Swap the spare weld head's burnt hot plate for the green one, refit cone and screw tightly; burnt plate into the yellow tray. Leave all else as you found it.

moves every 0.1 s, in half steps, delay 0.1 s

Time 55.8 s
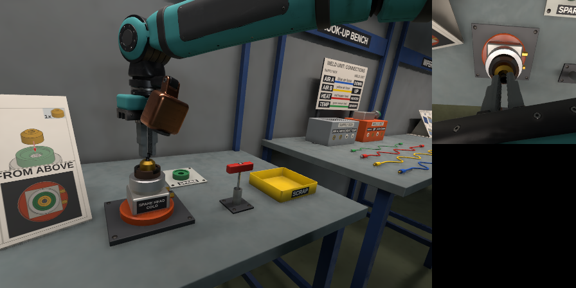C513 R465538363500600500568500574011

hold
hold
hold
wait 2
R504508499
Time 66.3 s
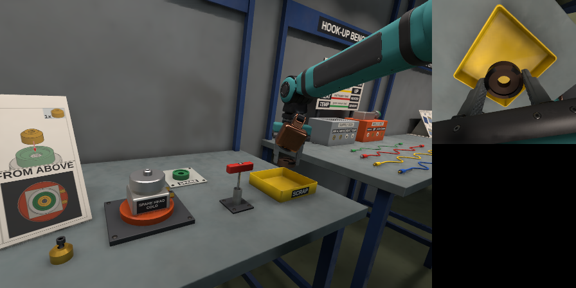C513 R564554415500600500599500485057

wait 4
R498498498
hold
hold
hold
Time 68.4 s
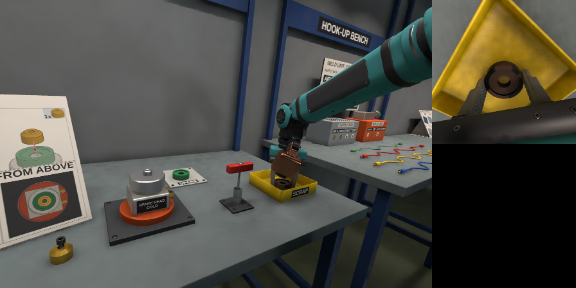C513 R564574415500600500599500485057

R500498500500500500521
hold
hold
R502498498
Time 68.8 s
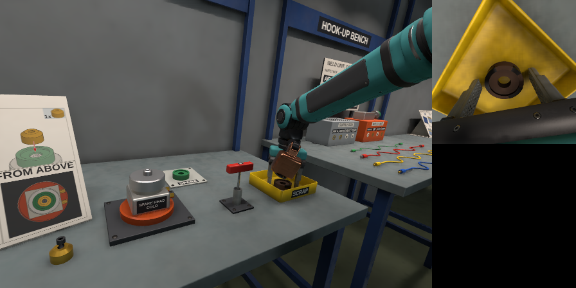C513 R564574415500600500599500485078

R502494498
R502470498
R500442498
R496404499
R486378498500498500504
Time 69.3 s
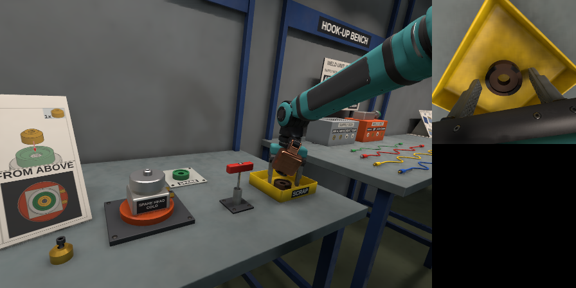C513 R564571415500600500599500485078

R462372500500494500500
R434382502500490500500
R402416504500484500500
R376450506500480500500
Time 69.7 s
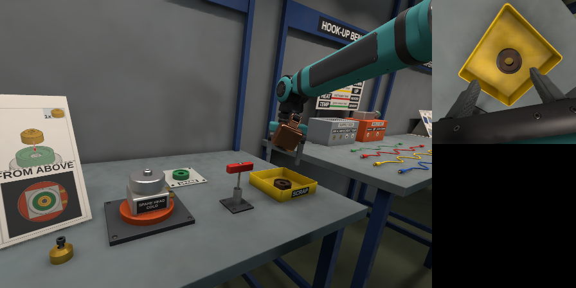C513 R559551415500600500599500488082

R360486507500476500500
R352508507500476500500
R352520506500476502500
R352524505500476502500
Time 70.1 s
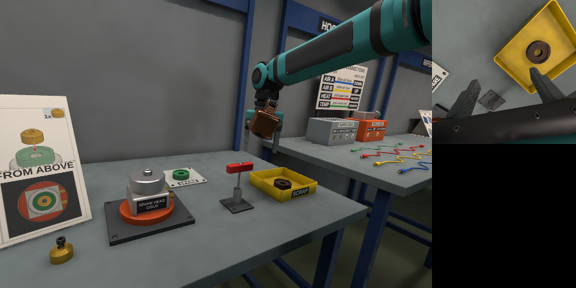C513 R538546416501600500600499500082

R352524504500476502500
R351526505500476502500
R351526506500476502500
R352528506500474502500
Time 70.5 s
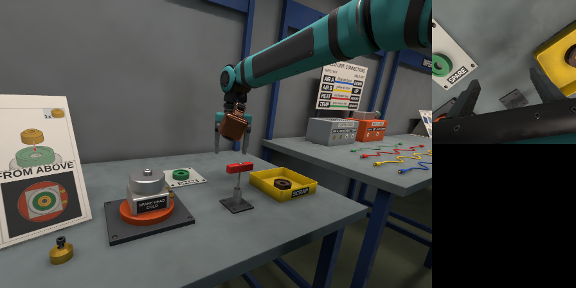C513 R514550418501600500599499513082

R351526505500474502500
R356526507500476502500
R372524505500478502500
R395522505499482502500
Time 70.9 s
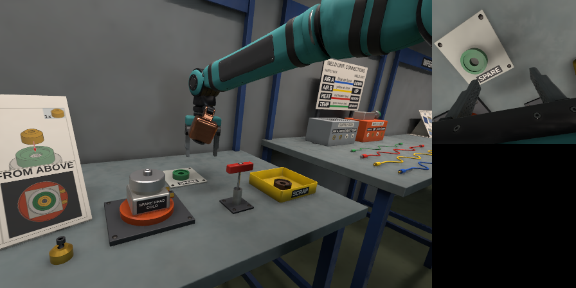C513 R490554419501600500596499526082

R433514501
hold
hold
hold
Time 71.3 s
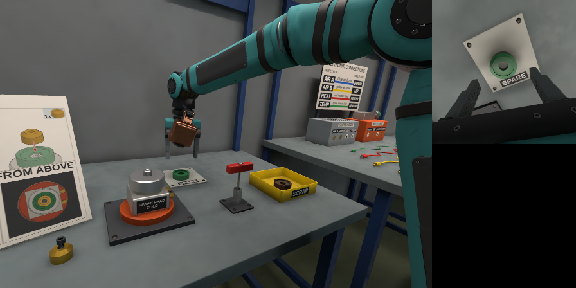C513 R476557420501600500594499534082

hold
R502512501
R502526501
R503546499
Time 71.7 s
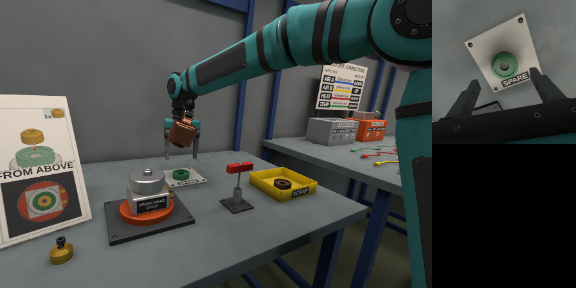C513 R476558420500600500594500534082

R503558499
R503560497
R503558499
R503546499
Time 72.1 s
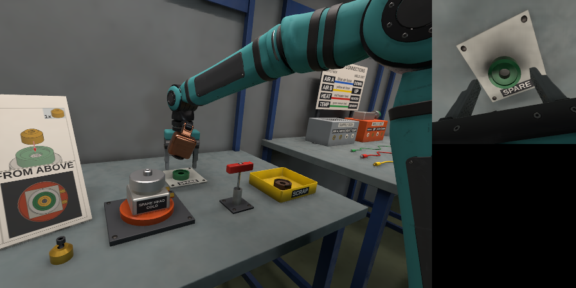C513 R476568420500600500594500534082

R503536499
R503520499
R503508499
hold
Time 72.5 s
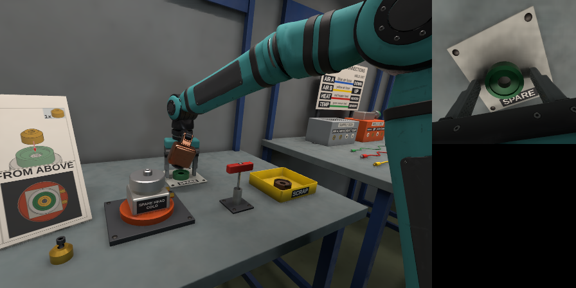C513 R476574420500600500594500534082

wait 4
R503496499
hold
hold
R503496499500500500465
hold
hold
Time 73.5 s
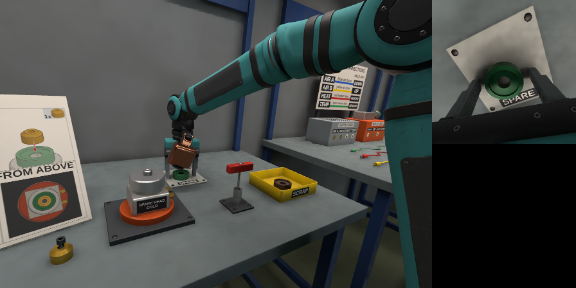C513 R476574420500600500594500534070

hold
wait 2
R503484497
R502460494
R497432478500496500500
